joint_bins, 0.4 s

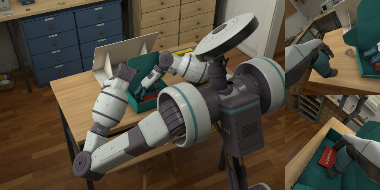R joints 70 28 -50 103 74 -78 -33, 641 32 885, 0 1 -100, 2 100 1, 92, tips 21 4 154, 29 117 157, 6 116 155. L joints 51 43 -20 136 28 -112 63, 595 254 1005, 4 -8 -100, -91 -41 0, 52, tips 21 -22 153, 30 -94 154, 6 -94 154. Torso joints 464. Base. Camera -710 718 2101, 71 -34 -62, -45 -89 -2

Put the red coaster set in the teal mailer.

128 128 128 128 128 128 128 207 128 125 128 128 131 127 128 131 128 128 128 128 128 128 128 128 111 128 128 128 128 128 128 128 128 128 128 128 128 128
